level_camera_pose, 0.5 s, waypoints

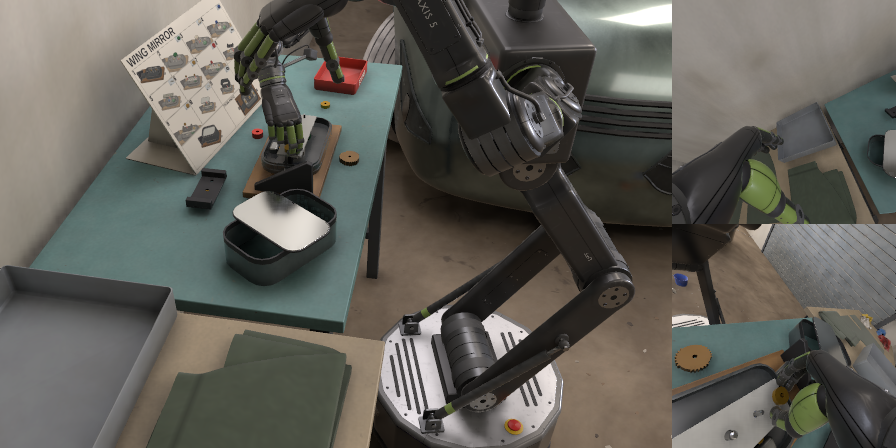R -97 894 1373, 0 100 0, 38 0 -93, 29, tips 15 25 124, 24 69 125, 6 69 125, -10 40 65, -22 40 58. L -53 438 834, 0 100 0, 100 0 9, 96, tips 15 12 123, 21 -106 124, 4 -106 125, -13 -107 122, -28 -104 102. Base. Camera 1791, 1 63 77, 100 -1 0
R476723593500600500538500407029t500500500i500500500m500500500r500500500l500500500 L487610458500600500600500509096t500500500i500500500m500500500r500500500l500500500 B500500500

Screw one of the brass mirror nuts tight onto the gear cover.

R475724593500600500570500428029r500500501l500499502 L487610459
